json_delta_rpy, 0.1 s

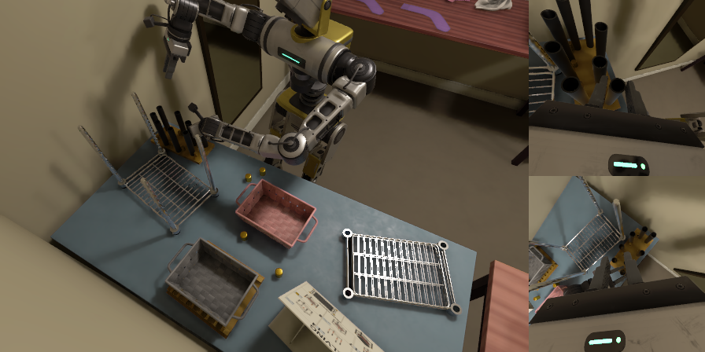R 419 -265 394, 46 -21 -86, -43 -90 0, 26. L 379 -232 138, -19 -76 -62, -97 24 0, 32. Base. Camera 791 542 986, -40 -40 -82, -69 73 -2

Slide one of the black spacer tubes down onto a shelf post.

{"left": {"position": {"x": -0.1, "y": -0.1, "z": -0.6}}}
